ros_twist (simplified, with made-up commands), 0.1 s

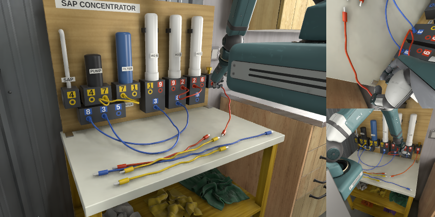R 584 -287 190, 25 -77 -59, 52 62 -59, 9, tips 18 30 106, 18 63 108, 6 44 74. Camera -136 478 404, 82 -48 -32, -51 -86 1

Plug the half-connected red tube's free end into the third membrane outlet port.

twist: {linear: {x: -0.137, y: 0.106, z: -0.040}, angular: {x: 0.34, y: -0.30, z: -0.53}}
gripper: {position: 0.009}
thumb: {thumb_x: 0.000, thumb_y: 0.000, thumb_z: 0.000}
index: {index_x: 0.000, index_y: 0.000, index_z: 0.000}
middle: {middle_x: 0.000, middle_y: 0.000, middle_z: 0.000}
